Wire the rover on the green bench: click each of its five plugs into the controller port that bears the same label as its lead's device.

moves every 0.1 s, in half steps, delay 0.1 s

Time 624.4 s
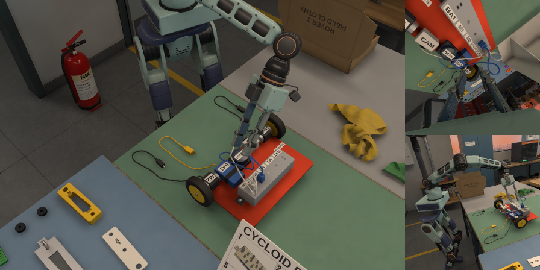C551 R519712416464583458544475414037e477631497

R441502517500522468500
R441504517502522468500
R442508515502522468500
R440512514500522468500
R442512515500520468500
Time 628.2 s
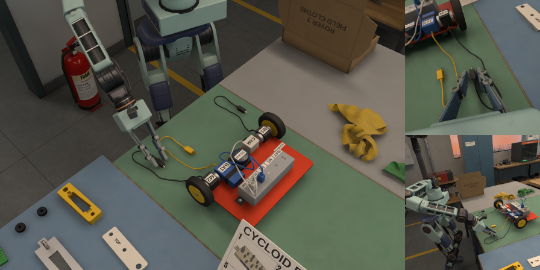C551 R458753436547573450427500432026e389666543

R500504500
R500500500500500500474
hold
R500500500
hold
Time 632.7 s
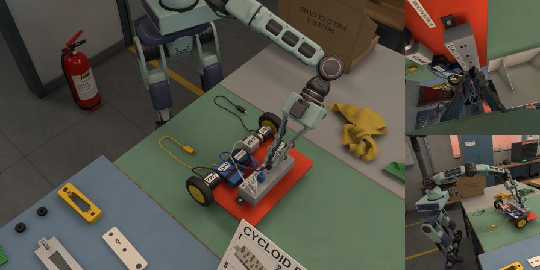C551 R541724411449568447572501431013e510651499

hold
hold
hold
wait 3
R502506501501498503500
R502512501
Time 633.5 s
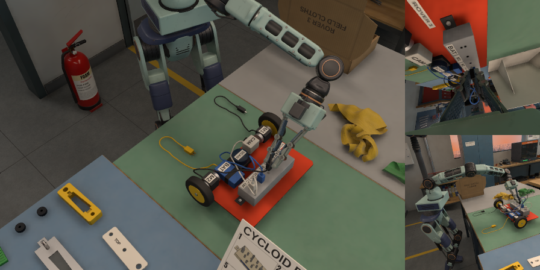C551 R541724411449568448572501431013e510652499

R502514501
R500510500
R500508500
R500510500
R500516500
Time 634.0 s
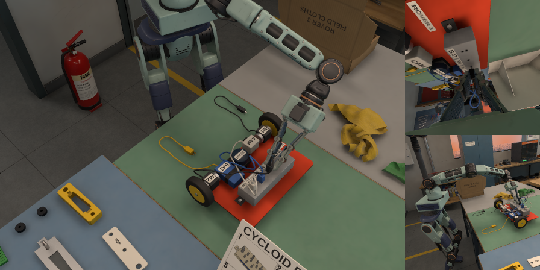C551 R542727411449568447573502432013e510653499

R498520499501500498500
R498524499
R498530499503500497500
R498536499505500498500
R498536499506500496500
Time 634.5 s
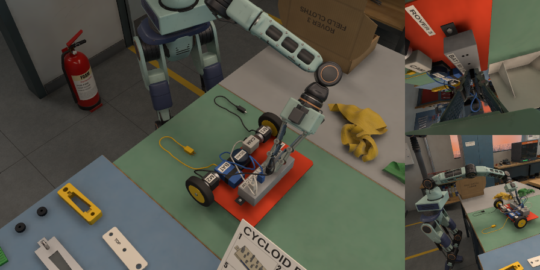C551 R542729411450568447573501432013e511655499

R498538499
R498536499
R498526499505500498500
R498514499504500500500
R498504499
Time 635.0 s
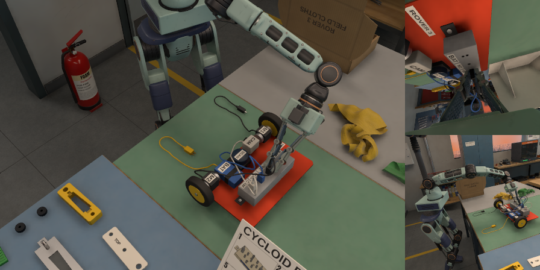C551 R542729411449568447573501432013e511655499

R498496499502500501500
R498496499500500500500
hold
hold
R500496500500500500513
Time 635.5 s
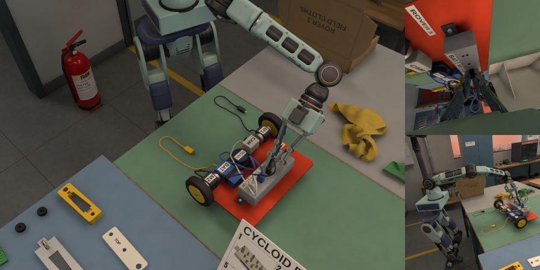C551 R542729411450569448573502432013e510655499

hold
R500496500
hold
hold
hold
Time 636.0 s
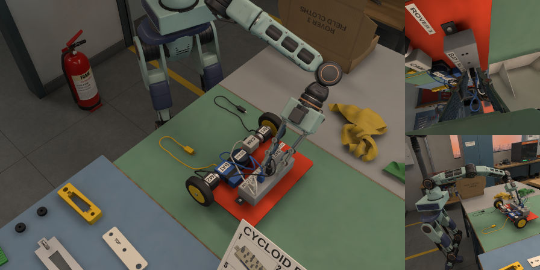C551 R542728411450569448573502432026e510654499

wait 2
R503490503500500500511
R506478511500502500500
R511462522500506494500e489476500
R511454531501510487500
R505456535500518478500
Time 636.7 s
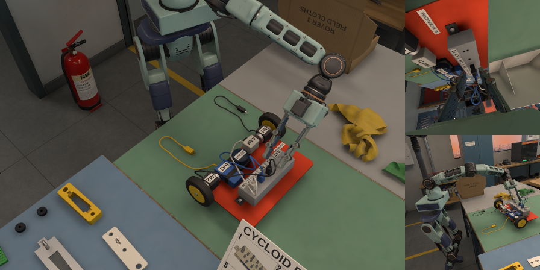C551 R544723414450570449571499430037e510651499

R503462540501522472500
R501470546501524470500
R499472554503524471500
R497478559503524471503
R494482560501524470500
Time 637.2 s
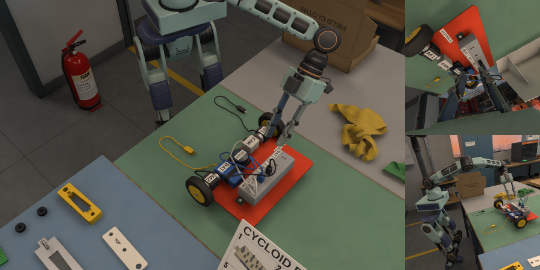C551 R544713427460582459554484417037e499638498

R493490560501524470500
R492494562504524469500
R489500563504524469500
R487502562503524471500
R488506560503524471500e432478509
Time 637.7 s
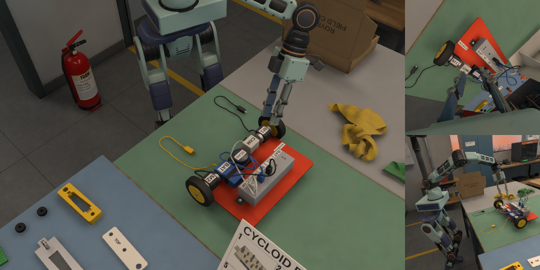C551 R541711443476591466528473408040e481626500

R488510560504524469500
R486514561504524469500
R486516561503524471500
R486518559503524471500
R485522557503524471503
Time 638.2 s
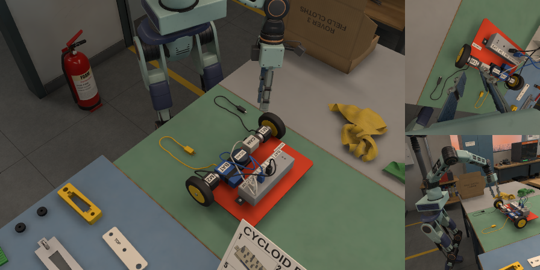C551 R537715460495596471499471404040e463620504

R483526556503522471500e436494519
R483530556503522471500e438498520
R485534552501524470500e442498519
R484536550501524470500
R484540550503522471500
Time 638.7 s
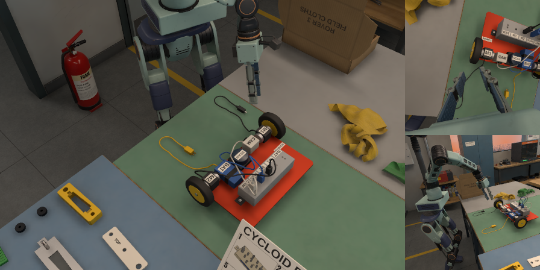C551 R533723475515594471471476407043e447617509

R483544547503522471500
R484550543503524471500e445534501
R484552539503524471500e438562492
R485552531503524471500e431586489
R488550523501522470500e428604492
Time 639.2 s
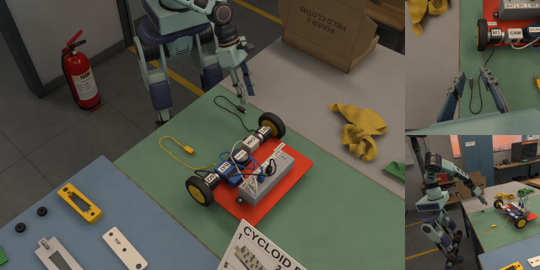C551 R529735487534588468447490416043e433624511

R489544515501518477500e439602496
R494538510501514483500
R496526505499508491500
R499516502
R500506500
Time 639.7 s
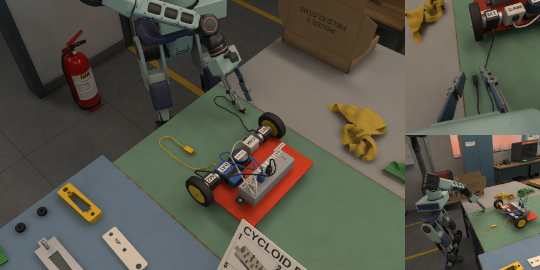C551 R527745490544582463435500424043e418648510

hold
hold
hold
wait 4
R491512505501504498483
R485524511501508498500
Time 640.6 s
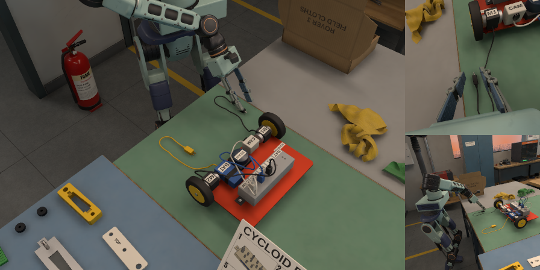C551 R527745490543582463435500424043e418649509

R486530514
R492528510500502500500
R494520504
R496514500
hold
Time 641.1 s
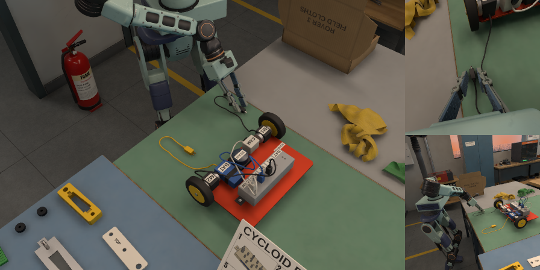C551 R524752492543582462433500426026e415657510

hold
R500500500500500500474
hold
hold
hold
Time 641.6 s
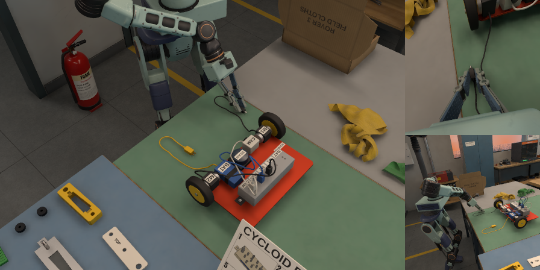C551 R524753492543582462433501426014e415658510

hold
hold
hold
hold
R503486499501496509500
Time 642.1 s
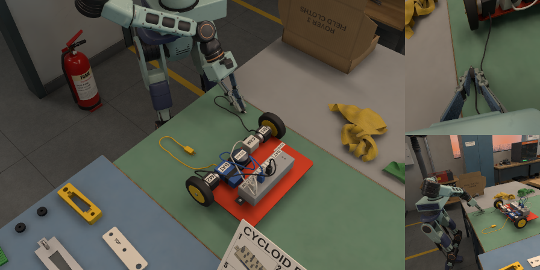C551 R524753492543582462433501426013e415658510

R503472497499490517500
R505458493501482524500
R505446487501478529500e574372498
R510438480500478532500e586368507
R513436473500478532500e586382518
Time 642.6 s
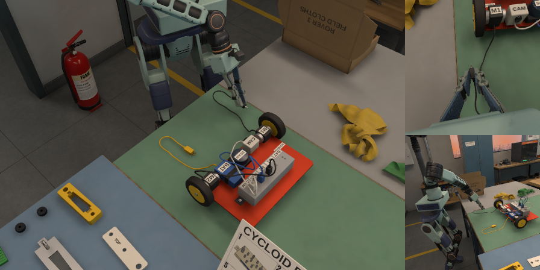C551 R525743490531589467445488418013e427636508

R514438467500478532500e578406521
R514440460500476532500e567434515
R516448457498478532500e558464502
R515454452500478532500
R517458449500478532500
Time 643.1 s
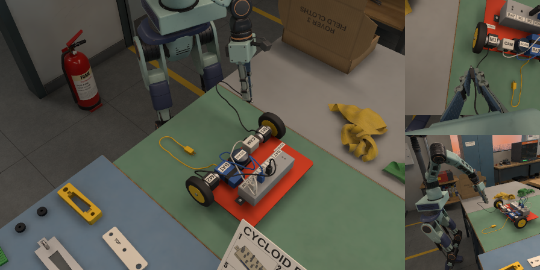C551 R528727480509595470469474409013e447614511

R516460446500476532500
R517466444498476532500
R517470442498476532500
R520474441498478532500
R519476439497478533500
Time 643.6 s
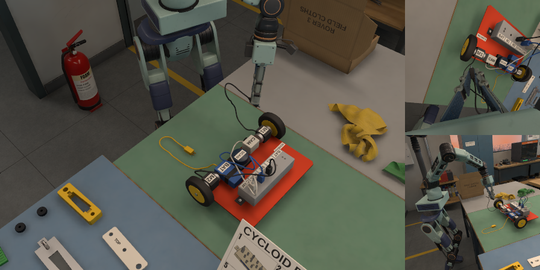C551 R533717465488594470498469405013e463615507

R520480437497476533500e570530477
R520484437498476532500
R518490436498478532500
R519492439498478532500
R520496437497476533500
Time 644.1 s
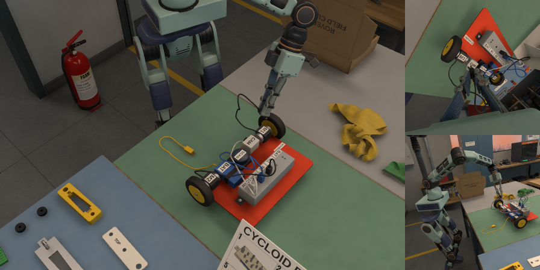C551 R539713448467587465527473408013e482622502

R520500437497476533500
R520504437497476533500
R518508436496476531500
R517516438496476531500
R516522440498474532500
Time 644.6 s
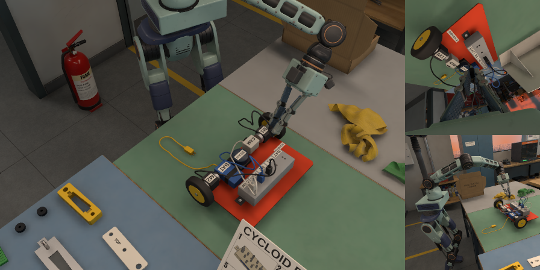C551 R544713431451574455553484416013e502635501

R516530446497474533500
R514534456496476531500
R509534467498480525500
R505532476499484519500
R502524486498490510500
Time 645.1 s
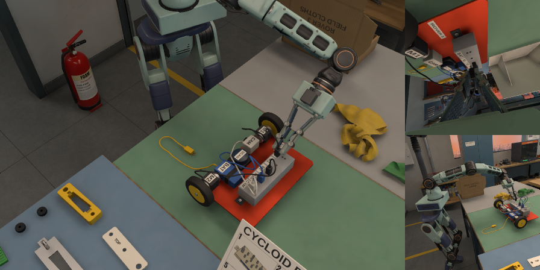C551 R548721419442559444570501429013e517650503

R500514494
R499508497
hold
hold
hold
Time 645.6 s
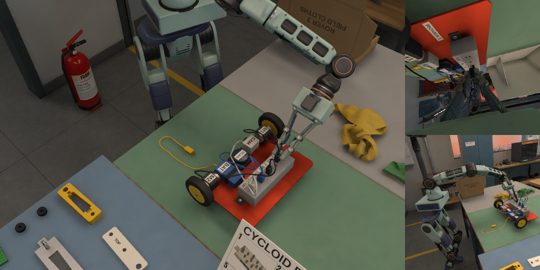C551 R548724418443557441572502431013e518654503

hold
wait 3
R501504498
R501510498
R501512498
R502510501
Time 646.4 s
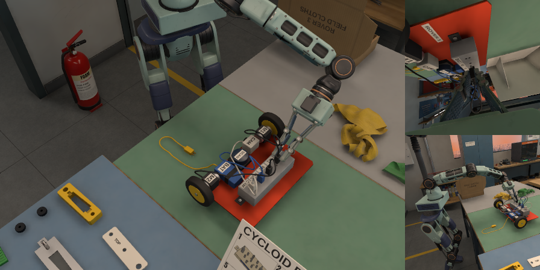C551 R548725417443557442572502431013e519655503

R500510500
R500512500
R500514500
R500520500503500499500
R500526500
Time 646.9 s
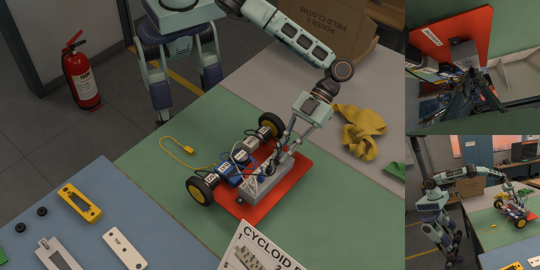C551 R548728417442557441572502431013e519656503

R500532500503500497500
R500540500506500496500
R498544499
R500538500
hold
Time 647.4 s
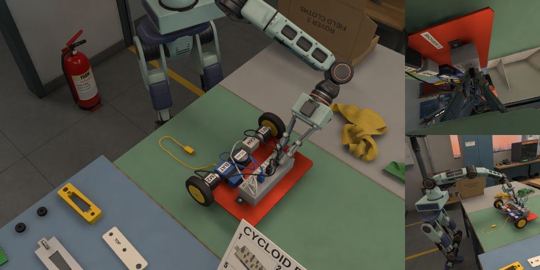C551 R548729417442557441572501431013e520659503

R500526500
R500514500505500498500
R500504500503500499500
R500496500
hold
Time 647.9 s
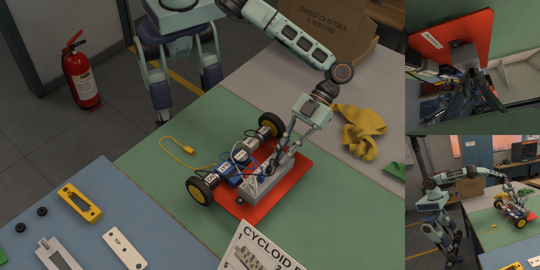C551 R548729417442557442572502430013e520658503

R500496500500500500500
hold
hold
R499496502500500500513
hold
hold
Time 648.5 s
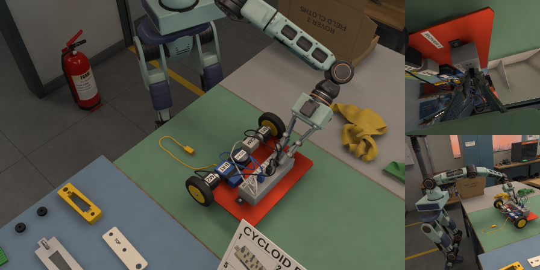C551 R548729417443558442572502431016e519657503

hold
hold
hold
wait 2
R505490504500500500511
R507476509
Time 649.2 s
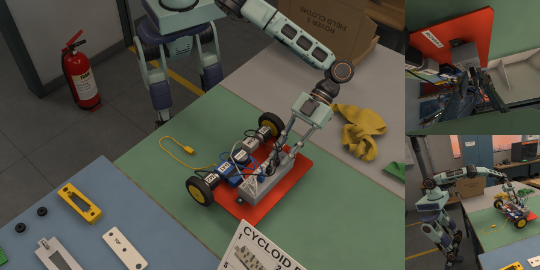C551 R548729418443558442572502431026e519657503

R503460519500504494500
R496450524500510485500
R486452523501514477500e453442489
R478464521503518471500e439448486
R466472520503520467500
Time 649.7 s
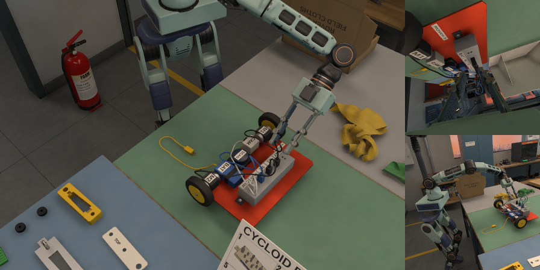C551 R548719422445563445568495427037e514646502

R460476523503520467500
R454482522502520468500
R452486521502520468500
R450492521503520467500
R449496518503520467503
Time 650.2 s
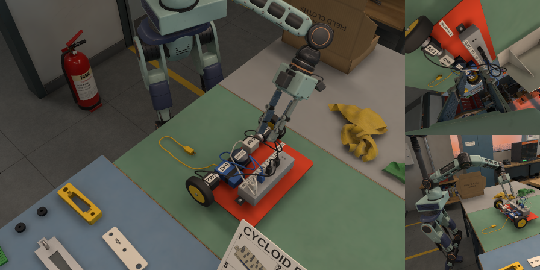C551 R537713428458579455549478416037e492631499

R447500517504520469500
R447504517504520469500
R447506517502520468500
R446508515502520468500
R448510515503520467500e408492518
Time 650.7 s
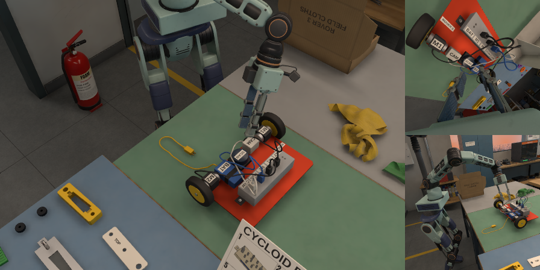C551 R523713433476590463525469408040e468622502

R451514514503520467500
R449518514502520468500
R447518513502520468500
R448520515502518468500
R449524514502518468500
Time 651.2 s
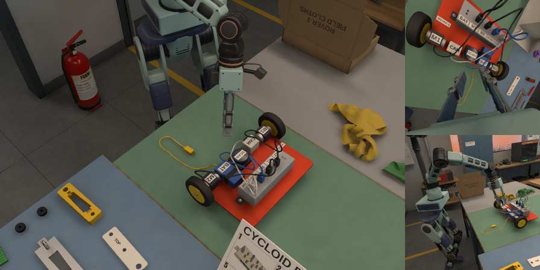C551 R509717437498594467497467406040e444620508

R452526512502520468500
R453528513502520468500
R455530514502518468500
R456534512502518468500e420542536
R456538512503520467500
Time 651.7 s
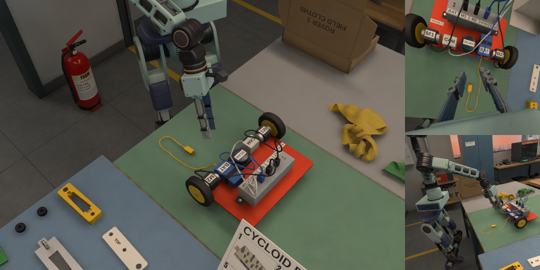C551 R496724441520592467472473408040e422625518

R460540512501520466500
R463544511500520468500
R468546510501518470500
R472544510501518470500
R476542510502518468500
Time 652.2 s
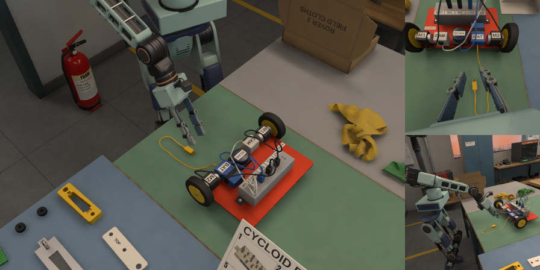C551 R486735444540584463449487415040e404639528

R484540508502516475500
R488538504501512481500
R495526502500506489500
R495516502
R499506502
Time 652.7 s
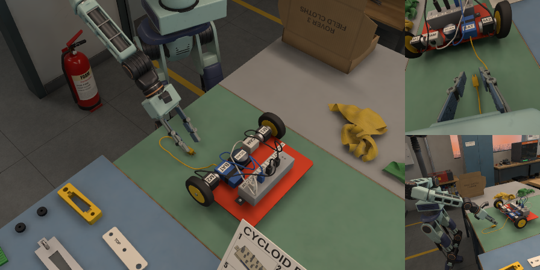C551 R482745446552574458437500422040e395653535

hold
hold
hold
hold
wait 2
R493512506500500500490
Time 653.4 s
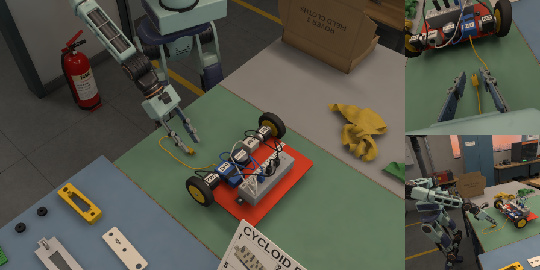C551 R482746446552574458437500422040e395653534

R487526510
R487530510
R491526507
R496520505
R497514503
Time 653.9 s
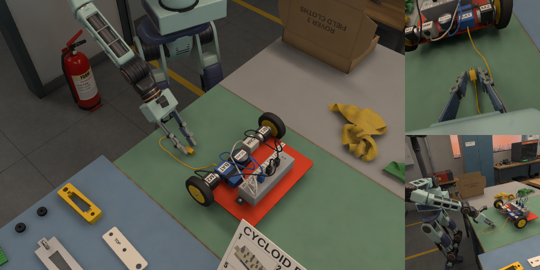C551 R480752448552574458437500422030e394656536

hold
hold
R500500500499500502470
hold
hold
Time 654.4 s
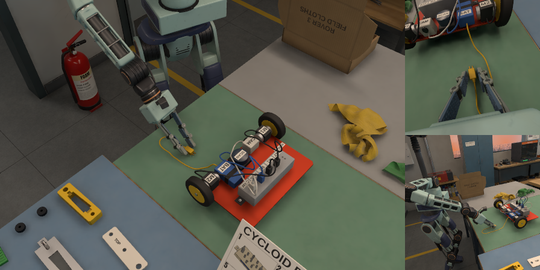C551 R479753448552574458437499422024e394656535

hold
hold
hold
hold
hold
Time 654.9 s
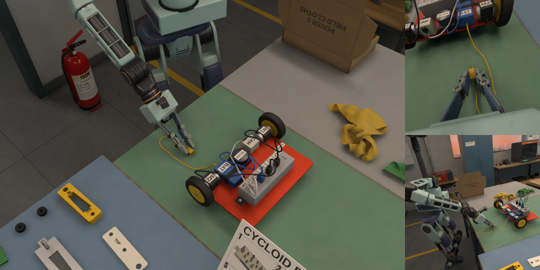C551 R479753448552574458437499422017e394656535

R503486499500494506500e503490497
R505472498500490515500e511470489
R509456495499484523500e524444479
R513450495499480530500e536430471
R521442491500478532500
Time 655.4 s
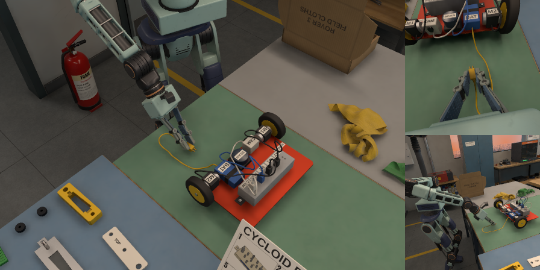C551 R480746447545580462445491417017e397650533

R528438490500478532500
R533440488498478532500
R540442488498478532500
R546446489498478532500
R548452488498480532500
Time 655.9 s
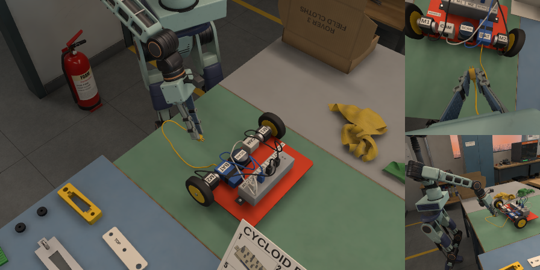C551 R489730445527591468469477408017e411631524

R552456485498480532500
R556460484500478532500
R559464483500478532500
R559468483498478532500
R563470485498478532500
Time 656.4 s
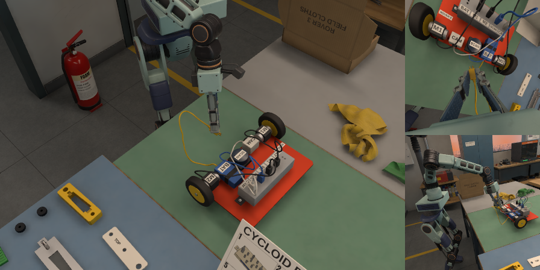C551 R503719440505595470496470405017e433621513

R563474485498478532500e589500463
R565478484498478532500
R566482482498478532500
R564486481496478531500
R566490482496478531500
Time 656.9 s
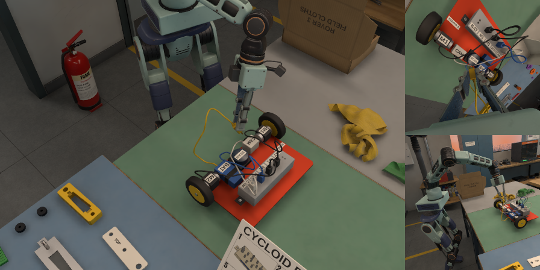C551 R521713436483593467525472407017e458621503

R568494483497478533500
R569498481497478533500
R564502481496478531500
R565506479496478531500
R563514478498478532500
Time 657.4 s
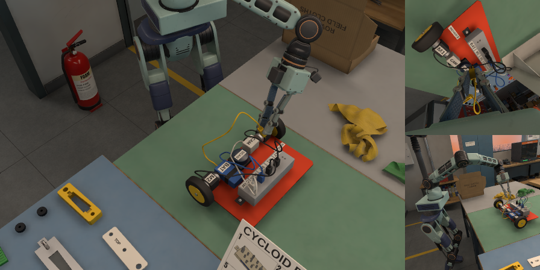C551 R538712431464584460551481416017e486628499

R560522480498478532500
R550528479496476531500
R540532482496476531500
R528534484497480527500
R519534486497486518500
